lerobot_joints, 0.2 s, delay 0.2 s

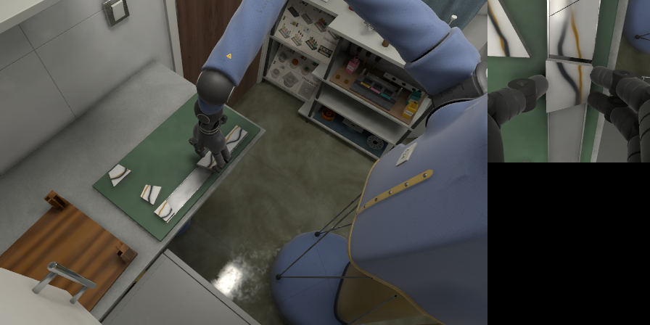R joints 113 13 -121 112 -58 11 17, 658 40 54, 0 0 -100, -98 19 0, 44, tips 0 -34 176, 15 32 178, -15 33 178. Torso joints 722. Base. Camera 388 507 985, 15 -47 -87, -90 -44 8
{"j1.pos": 112.9, "j2.pos": 12.7, "j3.pos": -121.3, "j4.pos": 111.6, "j5.pos": -58.4, "j6.pos": 11.5, "j7.pos": 16.7, "grip.pos": 29, "thumb_x.pos": 0.0, "thumb_y.pos": -34.3, "thumb_z.pos": 176.3, "index_x.pos": 15.2, "index_y.pos": 32.4, "index_z.pos": 178.0, "middle_x.pos": -15.2, "middle_y.pos": 32.5, "middle_z.pos": 177.9, "t1.pos": 722.4, "forward.pos": 0.0, "left.pos": 0.0, "turn_left.pos": 0.0}

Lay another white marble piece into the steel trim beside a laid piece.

{"j1.pos": 112.4, "j2.pos": 12.7, "j3.pos": -121.5, "j4.pos": 111.5, "j5.pos": -58.2, "j6.pos": 11.0, "j7.pos": 16.6, "grip.pos": 19, "thumb_x.pos": 0.0, "thumb_y.pos": -16.2, "thumb_z.pos": 171.3, "index_x.pos": 15.2, "index_y.pos": 18.3, "index_z.pos": 174.8, "middle_x.pos": -15.2, "middle_y.pos": 18.4, "middle_z.pos": 174.8, "t1.pos": 722.4, "forward.pos": -0.1, "left.pos": 0.1, "turn_left.pos": 0.0}
